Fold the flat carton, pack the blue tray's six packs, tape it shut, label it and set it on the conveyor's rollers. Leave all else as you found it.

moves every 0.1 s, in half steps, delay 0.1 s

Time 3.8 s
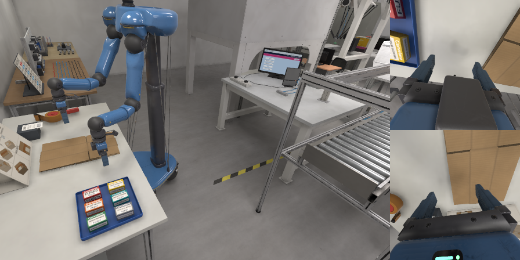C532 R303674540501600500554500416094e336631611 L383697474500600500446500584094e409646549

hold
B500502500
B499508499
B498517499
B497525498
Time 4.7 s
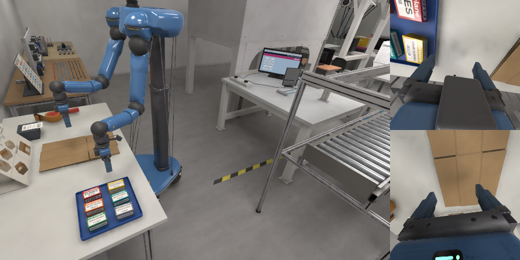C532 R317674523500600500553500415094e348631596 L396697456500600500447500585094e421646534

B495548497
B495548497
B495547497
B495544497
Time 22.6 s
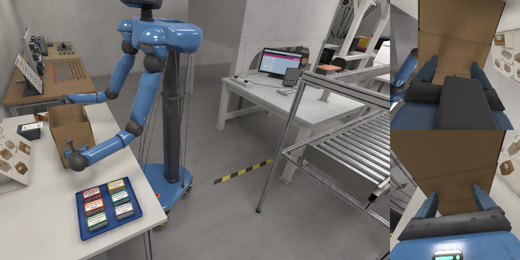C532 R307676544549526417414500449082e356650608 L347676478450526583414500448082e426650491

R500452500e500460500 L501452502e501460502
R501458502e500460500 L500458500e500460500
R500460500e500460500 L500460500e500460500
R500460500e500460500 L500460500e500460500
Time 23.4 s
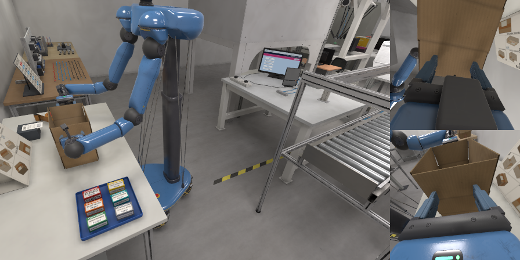C532 R307659544549526417414500449082e356632608 L347659478450526583414500449082e426632491

hold
hold
hold
hold
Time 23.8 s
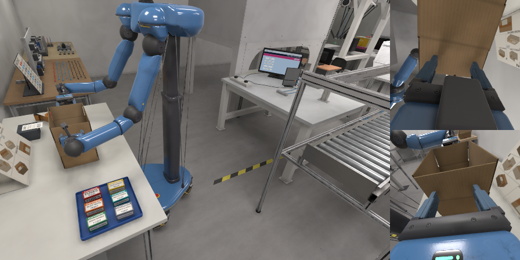C532 R307659544549526417414500449082e356632608 L347659478450526583414500449082e426632491

R507490486500496500500 L496490515500498500500
R512484468501494502500 L489484531497494499500
R518490462509496507500 L482492538491496495500
R523502462518500512500 L477500538484498489500
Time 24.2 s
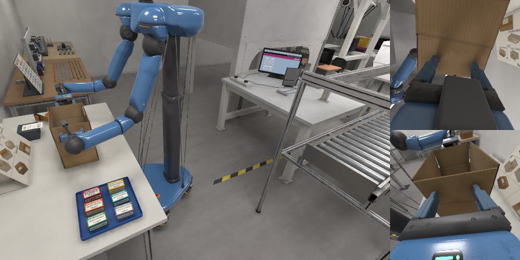C532 R309657540551528419415500447082e357632605 L345657482448528581416500446082e428634496

R523510464522500515500 L477508536478500485500
R524516465524500516500 L478516536473500483500
R523524468530500520500 L478524534467500479500
R521530469536500523500 L479530533464500477500
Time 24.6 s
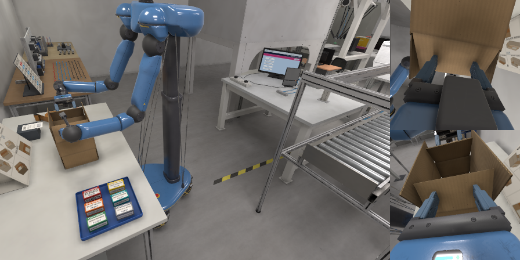C532 R313660532547548426415500447082e362634602 L341660490453548574416500446082e427635501

R518538472540500526500 L482538528460500474500
R515544478542500527500 L485544522459500472500
R510548487544500527500 L490548513458498473500
R506550493545500528500 L495550504455498472500
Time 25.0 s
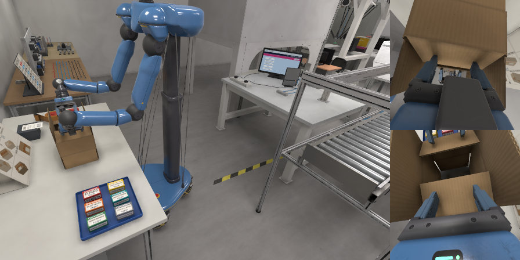C532 R316667528534577446415500447082e366634597 L338667495466577554415500447082e424635506

R499550503545500528500 L501550497457500471500
R495548509542500527500 L505548491458500473500
R487544516539500524500 L510544483461498476500
R485538522533500521500 L512538477466500478500
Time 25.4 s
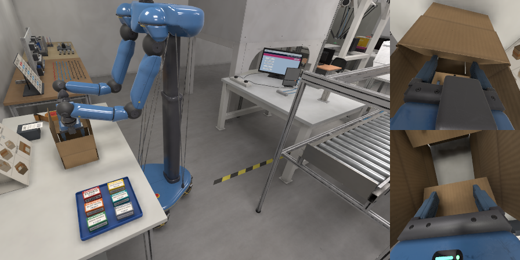C532 R316677528516595474415500447082e368634592 L338677494483595526415500447082e420635510

R484530524527500517500 L514530477472500482500
R486522523522500515500 L515522478478500485500
R488512518515500509500 L514514481485500491500
R493508514508500503500 L509508485
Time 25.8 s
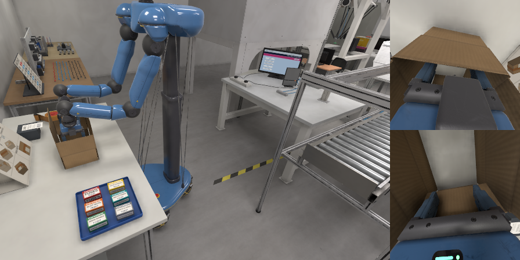C532 R313683533505600493415500447082e369634591 L341683489496600507415500447082e419635511

R496502506 L504502494497500499500
R503496497498500501500 L498496505503500501500
R512482482483500490500 L488480518516500511500
R520464470469500479478 L482462528530500520478
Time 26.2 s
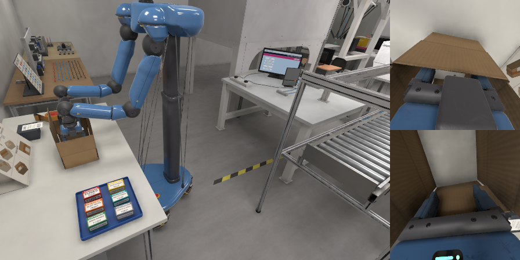C532 R313683533505600492416500446082e369634591 L341683489495599509415500447082e419635511

R515440478466500478500 L486440523534500522500
R509418490467502479460 L492420512534500522460
R512410493466500478460 L488410507536500522460
R520412491463500475460 L479408507539500524464
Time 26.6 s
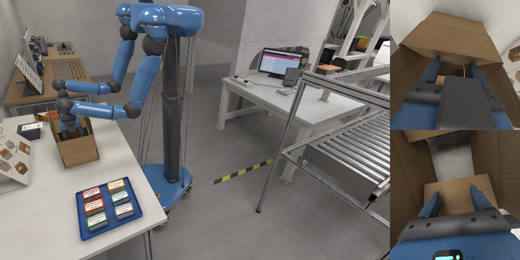C532 R316669529520592468415500447056e367634594 L338669493479592532416500446055e420634507

R528414488464500477460 L470412511536500523500
R537418484466500478465 L459416516533500521500
R549428477475498483500 L446430521524502516500
R561440469484498487500 L436444523516502511500
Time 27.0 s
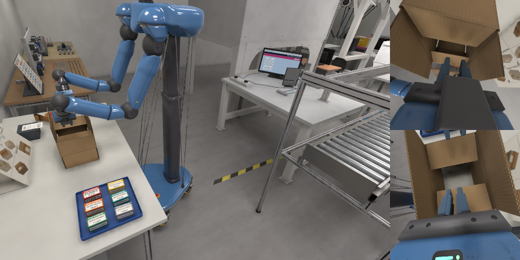C532 R323651526533577446415500447000e367635597 L331651496466577554416500446026e415631502

R566446467488500492500 L431450526512500508500
R567452469489500494500 L427452523509500507500
R572462484491500493500 L426462510507500506500
R574474505493500494500 L423474494506498504500
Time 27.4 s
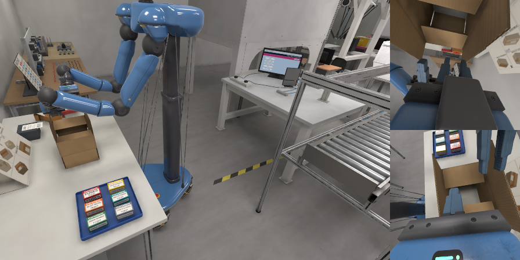C532 R339639519538570439415500447000e373637597 L313639501462570561415500447026e403624499

R572496525 L426494475503498503500
R565518533 L435516465
R538546523 L461548476
R513564510 L487568490
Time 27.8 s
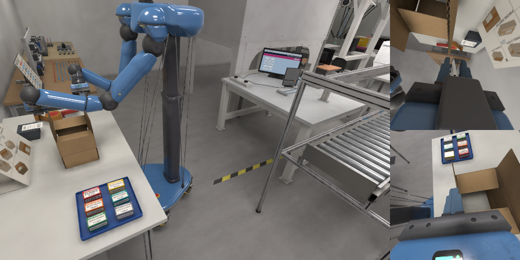C532 R352643524538569438415500447000e384640605 L299643496461568562415500447026e393614494

R503546501 L500550496
R500516500 L503518497
L502502499
hold
